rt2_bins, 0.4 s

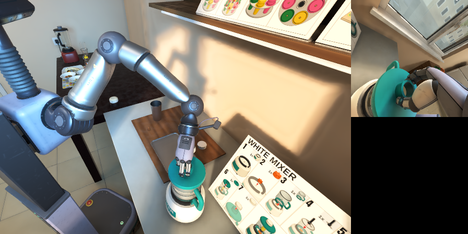R 131 -557 244, 0 -1 -100, -99 -16 0, 34, tips 13 14 104, 21 60 105, 4 60 104, -8 36 47. Base. Camera -191 -677 726, 70 35 -62, 44 -90 -1

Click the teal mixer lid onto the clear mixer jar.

0 128 127 134 128 128 128 196 128 128 128 128 128 128 128 128 128 128 128 128 128 128 128
